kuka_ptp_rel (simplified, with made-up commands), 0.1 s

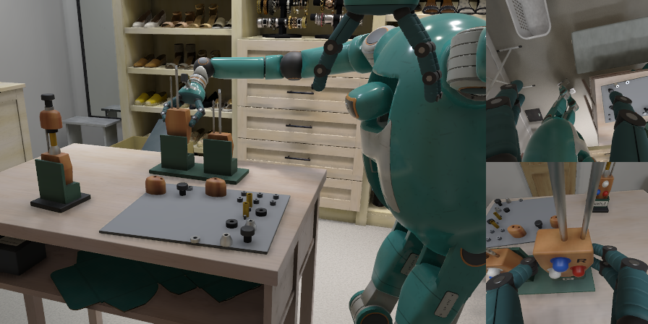R joints 61 63 -38 50 125 -74 11, 614 -360 154, 33 72 -61, 91 -41 1, 68, tips 0 -44 145, 12 41 146, -12 39 146. L joints 107 113 -67 111 -62 112 -7, 301 437 381, -1 0 -100, 82 -58 -1, 126, tips 0 75 145, 12 -74 147, -12 -74 147. Torso joints 473. Base. Camera 508 1016 466, -6 -95 -31, -100 6 0

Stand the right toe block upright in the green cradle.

R: PTP_REL {A1 0.07, A2 -0.22, A3 -0.06, A4 -0.07, A5 -0.12, A6 0.13, A7 0.04}
R: GRIP(52.5)
